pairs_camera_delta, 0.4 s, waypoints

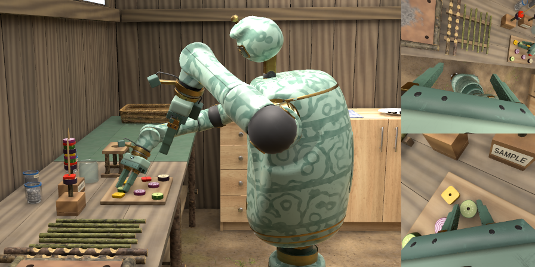R -280 192 1887, -44 87 -21, -64 -15 75, 39. L -75 12 1283, -34 84 43, 15 -40 90, 110. Base. Camera 586, -1 -98 -19

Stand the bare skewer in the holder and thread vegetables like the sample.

R: position x=+0 y=-17 z=-4 rotation rx=-0.1 ry=+0.1 rz=+0.0 grip=-4 | L: position x=+0 y=+0 z=+0
